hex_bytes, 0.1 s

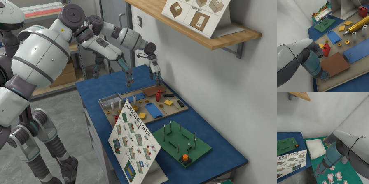R -126 473 809, 0 100 1, 93 0 -38, 119, tips 21 -14 152, 30 130 154, 6 130 155. L 67 1016 1651, 0 100 0, -40 0 92, 86, tips 21 -5 153, 30 -111 155, 6 -111 154. Base. Camera 1118, -3 56 83, 100 6 0

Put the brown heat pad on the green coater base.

8008008008008008000008008008008008008008008008008067F88AA80080080047A800800800800800800800800800800800800
